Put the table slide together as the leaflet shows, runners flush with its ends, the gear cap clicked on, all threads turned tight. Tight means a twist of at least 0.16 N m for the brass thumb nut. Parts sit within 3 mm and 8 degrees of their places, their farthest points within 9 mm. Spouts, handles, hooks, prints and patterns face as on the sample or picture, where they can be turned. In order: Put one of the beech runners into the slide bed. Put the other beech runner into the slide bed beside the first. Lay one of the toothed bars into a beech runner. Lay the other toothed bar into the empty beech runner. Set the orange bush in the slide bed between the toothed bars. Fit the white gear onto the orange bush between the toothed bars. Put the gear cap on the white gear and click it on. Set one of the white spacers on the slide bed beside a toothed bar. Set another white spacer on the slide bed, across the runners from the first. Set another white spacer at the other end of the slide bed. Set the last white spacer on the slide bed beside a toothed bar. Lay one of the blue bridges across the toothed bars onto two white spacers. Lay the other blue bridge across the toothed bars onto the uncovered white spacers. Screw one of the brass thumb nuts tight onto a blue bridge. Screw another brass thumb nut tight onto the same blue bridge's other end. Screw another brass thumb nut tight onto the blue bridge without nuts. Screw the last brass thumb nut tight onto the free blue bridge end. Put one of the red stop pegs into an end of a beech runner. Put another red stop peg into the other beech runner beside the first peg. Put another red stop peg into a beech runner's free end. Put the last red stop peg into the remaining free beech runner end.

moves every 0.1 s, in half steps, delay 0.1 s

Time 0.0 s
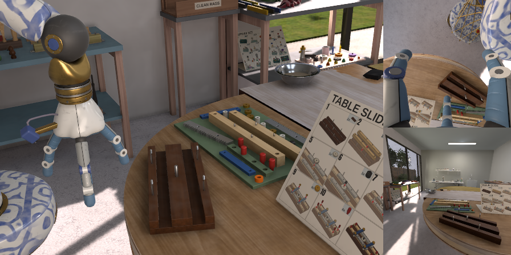C525 R448608431500600500476500597142t500418647i571541647m429541647e377513452

hold
R500494500
R500482500e500482500
R500466500e502464501
R500454500e500454500
R500446500e496456500
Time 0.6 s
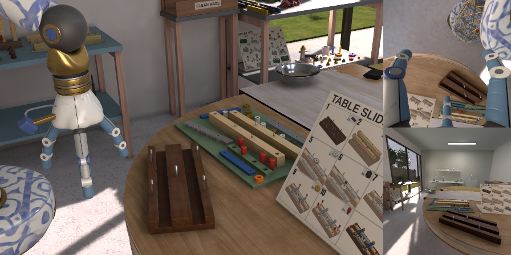C525 R448603431500600500476500597142t500418647i571541647m429541647e377510452

R500448500e497458501
R500454500e500458500
R500460500e501458498
R500460500e501456498
R500462500e503456499
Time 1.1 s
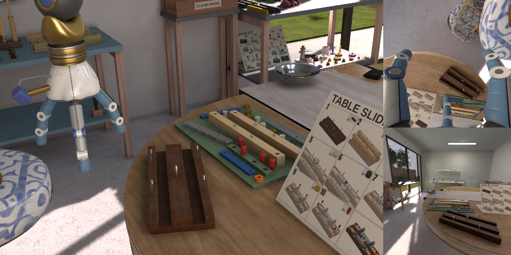C525 R448591431500600500476500597142t500418647i571541647m429541647e376499452

R500472500e506460500
R500488500e504478500
hold
hold
hold
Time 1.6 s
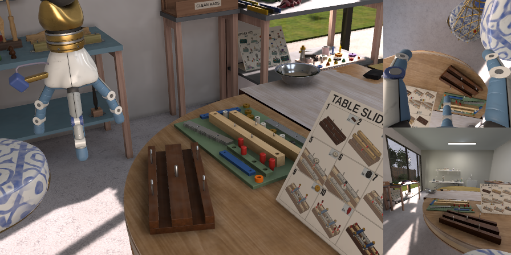C525 R448586431500600500476500597142t500418647i571541647m429541647e377491452

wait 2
B501503498
B502507496
B503513493
B505518490
B506523487
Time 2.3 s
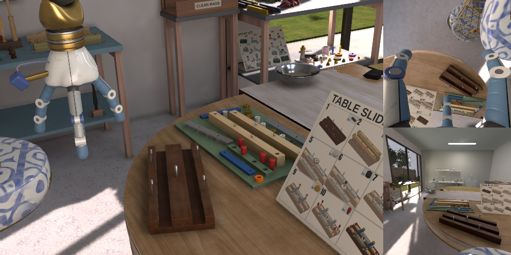C525 R448586433500600500477500597142t500418647i571541647m429541647e377491455

B508528485
B509533482
B510538479
B511542477
B512545475
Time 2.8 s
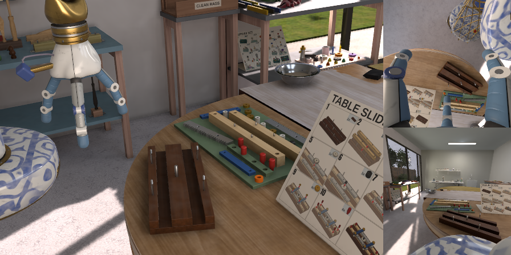C525 R447586445500600500484500599142t500418647i571541647m429541647e378491474

B514549473
B515553470
B516556469
B517559467
B518561466
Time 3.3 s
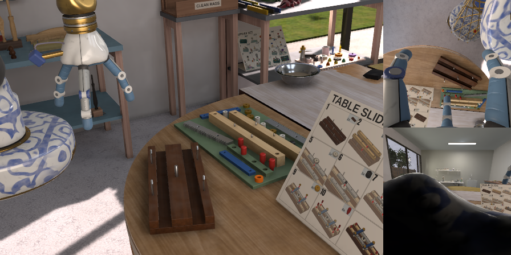C525 R448586462500600500493500600142t500418647i571541647m429541647e381491495

B518563465
B518565464
B519566463
B520567462
B520567462
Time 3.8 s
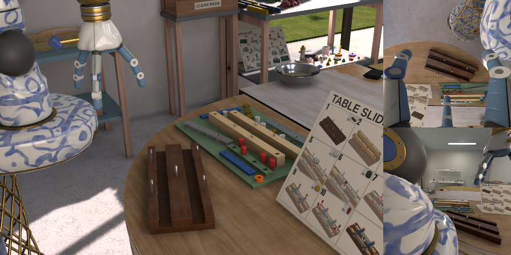C525 R451586485500600500506500600142t500418647i571541647m429541647e389491527

B520569462
B519568462
B519567463
B519566463
B519564464
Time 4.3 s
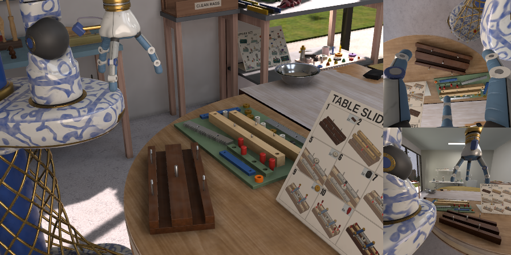C525 R458586512500600500521500598142t500418647i571541647m429541647e405491565

B518563465
B517561466
B516558468
B516555469
B515553471
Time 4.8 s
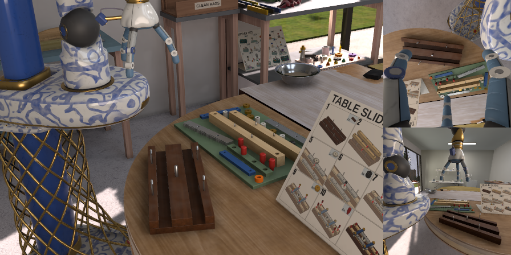C525 R467586533500600500533500595142t500418647i571541647m429541647e421491591

B513548473
B512545475
B511541477
B510537480
B509531483
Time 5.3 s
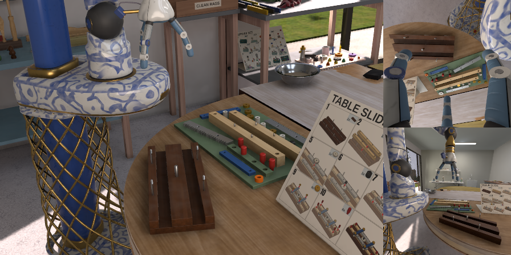C525 R475586546500600500541500591142t500418647i571541647m429541647e432491607

B508527485
B506522488
B504517491
B503512493
B502507496
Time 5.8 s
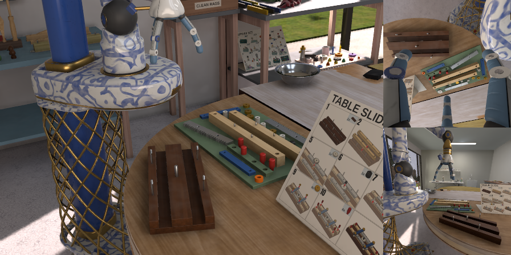C525 R481586554500600500545500589142t500418647i571541647m429541647e440491616

hold
hold
hold
hold
hold
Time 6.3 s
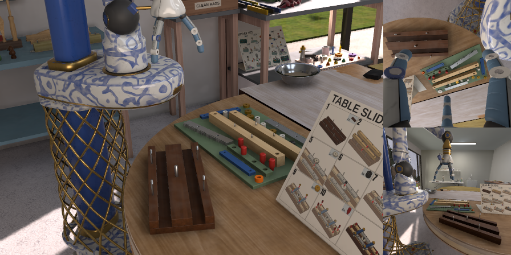C525 R481586555500600500546500589142t500418647i571541647m429541647e441491618

hold
E499500
E484502
E456506
E421510
E392513
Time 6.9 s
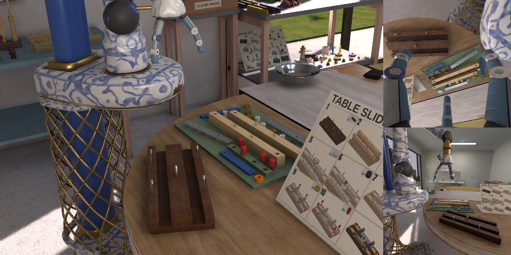C525 R481586555500600500546500589142t500418647i571541647m429541647e441491618

E377515
E380515
E401513
E436508
hold
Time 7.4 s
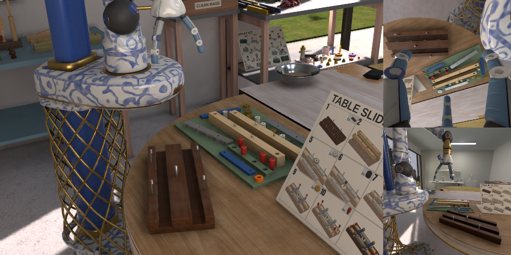C525 R481586555500600500546500589142t500418647i571541647m429541647e441491618

hold
hold
hold
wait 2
R508500502500502500500t500502500i498499500m502499500
R521506504500506500500t500508500i493496500m507496500
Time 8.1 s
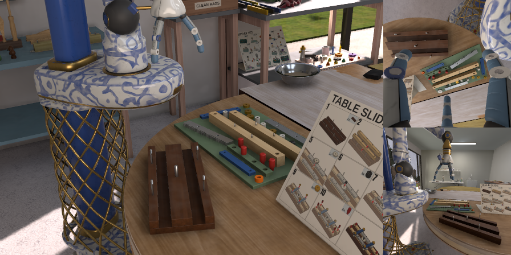C525 R481586555500600500546500589142t500418647i571541647m429541647e441491618

R539526506499512502500t500512500i490494500m510494500
R557550511497516501500t500511500i491495500m509495500
R571568515497520501500t500508500i491495500m509495500
R576578518497524501500t500506500i491495500m509495500
R576582518498524499500t500505500i491495500m509495500
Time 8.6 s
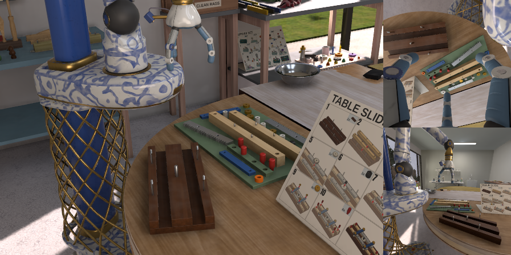C525 R493595557499600499556502583120t500432647i559534647m441534647e448492610

R575584520498524499500t500505500i491495500m509495500
R575586524498524499500t500507500i491495500m509495500
R575588524497524501500t500508500i491494500m509494500
R572588525497524501500t500508500i490494500m510494500
R570590526497524501500t500508500i490494500m510494500
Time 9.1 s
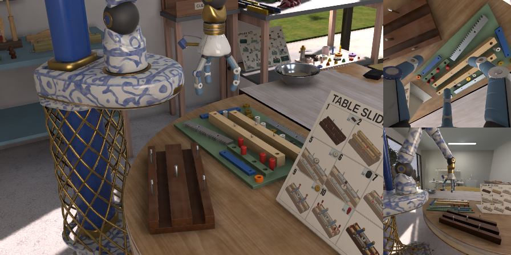C525 R512617562496600498572504569093t500442647i545526647m455526647e466498595

R567590527497524501500t500508500i490494500m510494500
R563590525497522501500t500508500i490494500m510494500
R557584524498520499500t500509500i495497500m505497500
R548576520498518499500t500512499i495498499m505498499
R531556513498514499500t500512499
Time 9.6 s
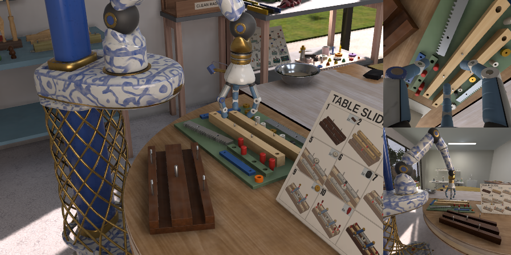C525 R530643569493600497585507552062t500456647i532518647m468518647e493515589

R517536506t500508498i487493496m513493496
R505516503t500501500i499499500m501499500
R502506501t500504499i496497499m505497499
Rt500501501i505503502m495503502
Ri504502501m496502501
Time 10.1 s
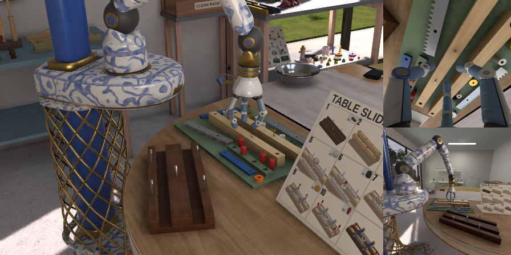C525 R534649570493600497588507548046t500466646i526515645m475515645e497519589

hold
R499510497500502500500
R497522496
R497528496
R498524499
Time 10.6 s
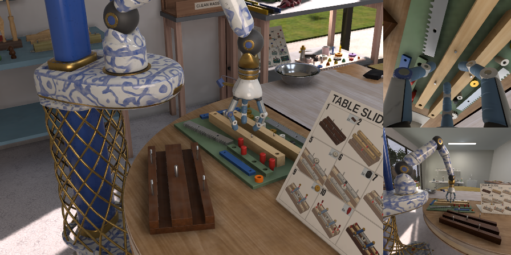C525 R533652570493600497588507547052t500466647i529517646m471517646e498520588

R500518500
R500514500
R500508500
hold
hold
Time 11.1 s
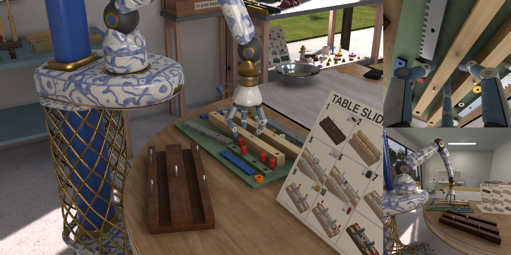C525 R533656570493600497588507547052t500466647i529517646m471517646e501523588

hold
Rt500508503
Rt500510502
Rt500512500
Rt500516497
Rt500516496
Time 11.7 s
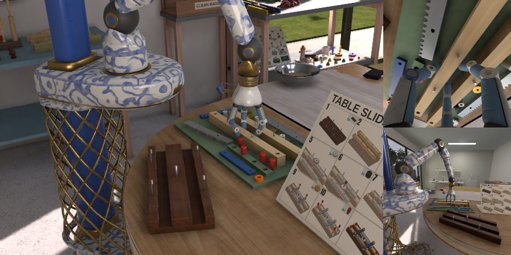C525 R533656570493600497588507547046t500476649i529517646m471517646e501523588

Rt500515497
Rt500515497
Rt500516496
Rt500516495
Ri500494499m500494499
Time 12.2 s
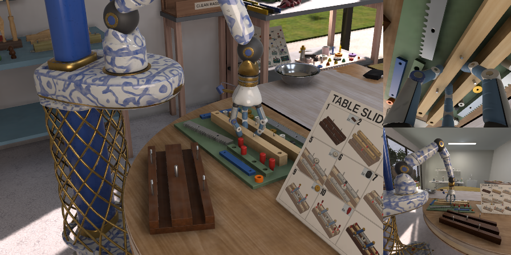C525 R533656570493600497588507547044t500484649i530522647m471523647e501523588

Rt500513494
hold
R498498499
R498488499
R496474496
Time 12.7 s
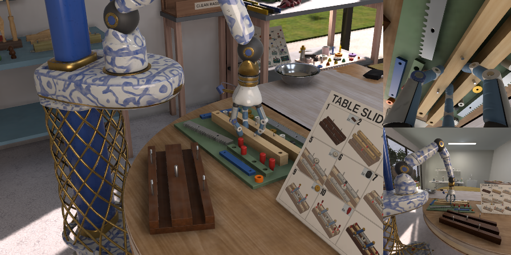C525 R533656570493600497588508547045t500485649i530524646m470524646e501523588

R487452485500502500500
R472436470500506500500
R455432451500510500500
R437440437500512500500
R428456426500514500500
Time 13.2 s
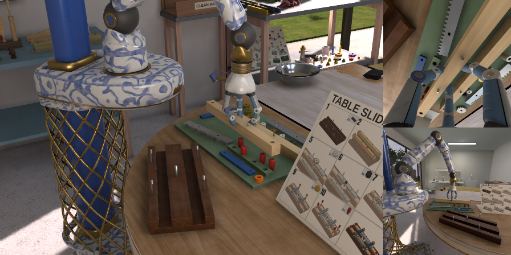C525 R526643562494600497590507543045t500485649i530524646m470524646e491515587

R425468422499514502500
R422478419499514502500
R420482418500516500500
R421486418500516500500
R422490419499516502500
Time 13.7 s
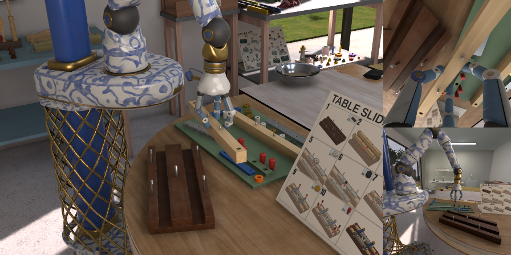C525 R506636542494600498595507530045t500485649i530524646m470524646e477509579

R422492419499516502500
R421492420500516500500
R420492419500516500500
R421496420497514501500
R428500426497514501500
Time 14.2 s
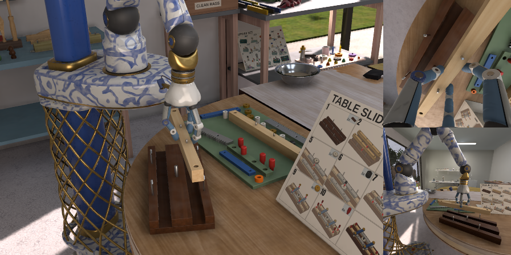C525 R483634519493600499599507515045t500485649i530524646m470524646e465511568

R438504436500512500500
R456508453500508500500
R475510474
R491506491497502501500
hold
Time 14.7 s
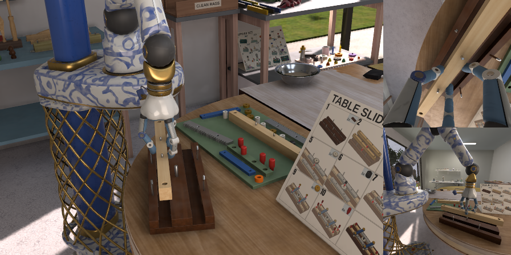C525 R473636509493600500599507509045t500485649i530524646m470524646e460515562

hold
hold
hold
R499508502
R497520501
R497538501502500501500
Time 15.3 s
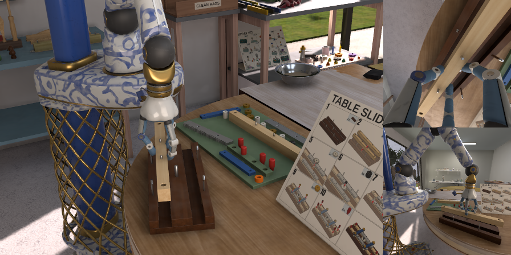C525 R472638509492600499599508509045t500485649i530524646m470524646e461515562

R497550501
R497546501
R497530501
R499512502
R499502502
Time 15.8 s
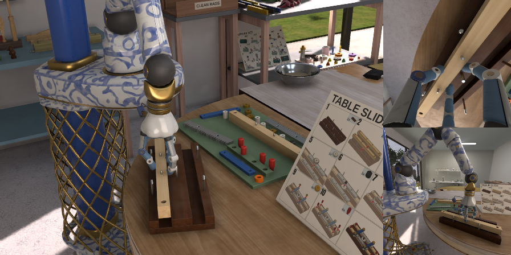C525 R472648509492600500599508509045t500485649i530524646m470524646e463521556

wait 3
R500498500
R501500498
R501504498
R502508501
R500510500
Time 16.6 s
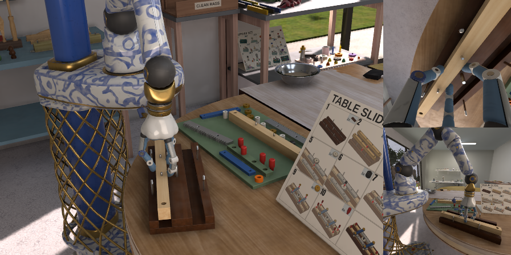C525 R472650509492600500599508509045t500485649i530524646m470524646e463522556

R500508500
R500508500
R500508500
R500510500
R499508502
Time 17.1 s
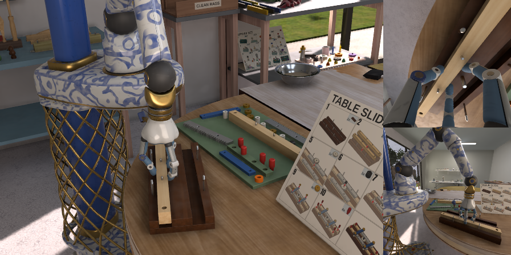C525 R472652509492600500599508509045t500485649i530524646m470524646e463524554

R499504502
hold
hold
Rt500509496i499496500m501496500
Rt500503499i500498500m500498500
Rt500499500i501500500m499500500
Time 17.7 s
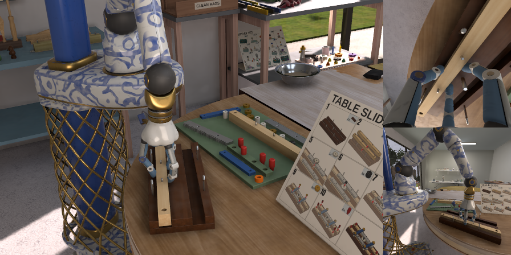C525 R472653509492600500599508509045t500485649i530524646m470524647e464524554

Ri501500500m499500500
Rt500498500i502501500m498501500
R500496500i503501500m497501500
R500490500t500494499i506502500m494502500
R500484500t500485498i512502500m488502500
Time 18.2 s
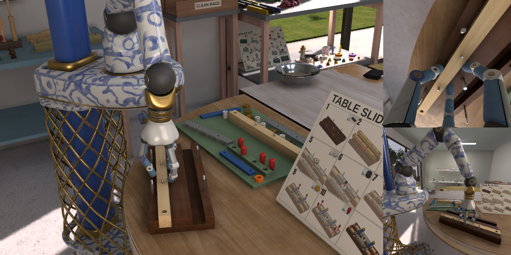C525 R472653509492600500599508509051t500482649i532526647m468526647e463524554

R500478500t500477498i515503500m485503500
R500476500t500475498i517505500m483505500
R500484500t500480499i514505500m486505500
Ri508503500m492503500
Ri502500500m498500500
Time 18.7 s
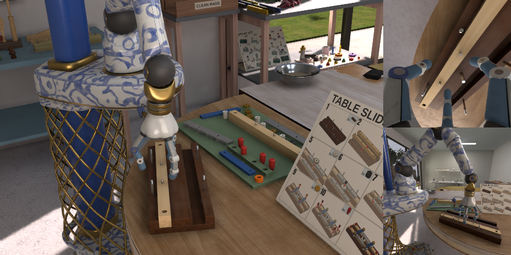C525 R472648509492600500599508509093t500454647i551530647m449530647e463521556

Rt500499500i499499500m501499500
Ri497498500m503498500
Ri496498500m504498500
Ri496497500m504497500
Ri496497500m504497500
Ri496497500m504497500
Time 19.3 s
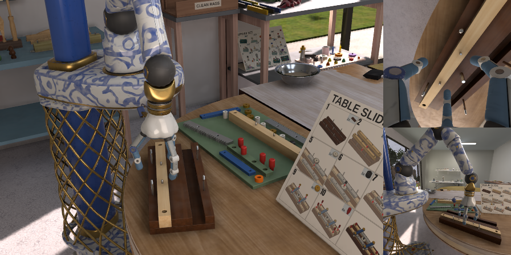C525 R472648509492600500599508509094t500449647i549529647m451529647e463521556

Ri496498500m504498500
Ri496498500m504498500
R500496500t500503500
R502486501500502500500t500509500i494497500m506497500
R508474506500508500500t500511500i490494500m510494500
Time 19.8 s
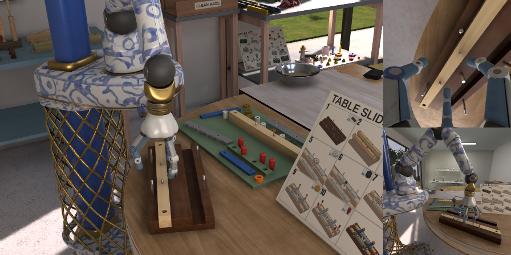C525 R472648509492600500599508509086t500450647i545526647m455526647e463521556

R523464521500526500500t500512500i490494500m510494500
R544460538500546500500t500505500i490494500m510494500
R565468553502568501500t500506500i495497500m505497500
R577480561502582501500i495497500m505497500
R580492567502590501500t500506498i494497498m506497498
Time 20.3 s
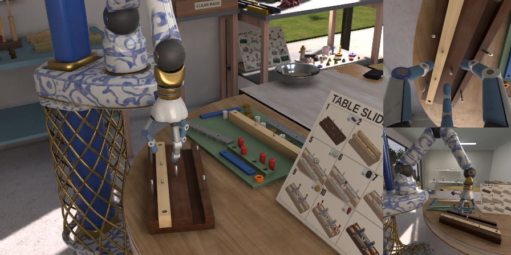C525 R480640516493600502597508478059t500463647i533519647m468519647e468516564

R582498568500590500500t500501500i498499500m502499500
R582504568500590500500
R580508567500590500500
R580508567500590500500
R580508567500588500500
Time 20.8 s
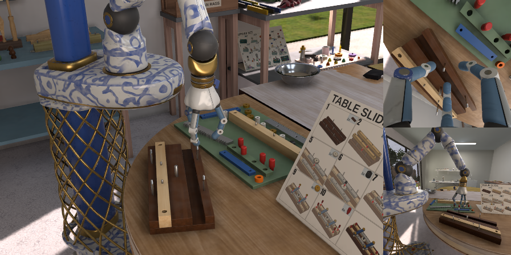C525 R504640535497600507544508411053t500466647i530517647m470517647e485515578

R582510568500588500500
R582512568500590500500
R580512567500590500500
R580512567500590500500
R580514567500590500500
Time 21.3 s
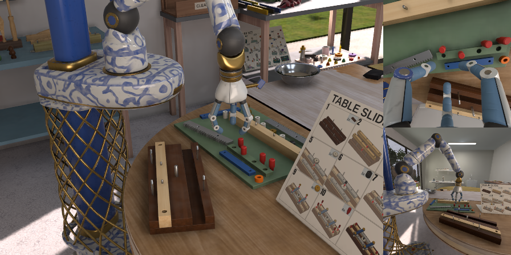C525 R524642551501600507474507404053t500466647i530517647m470517647e496517590

R580518564498586499500
R570520557498576499500
R559518547499562497500
R538518532501542498500
R521514517500524500500
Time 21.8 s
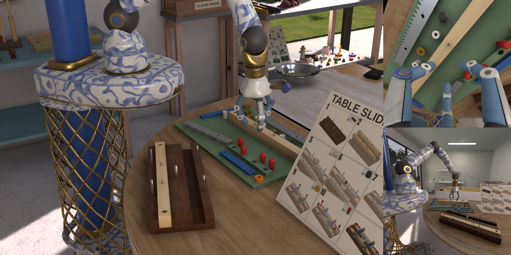C525 R544647566506600504417507444053t500466647i530517647m470517647e507523606

R508508506500510500500
hold
hold
hold
R504512502
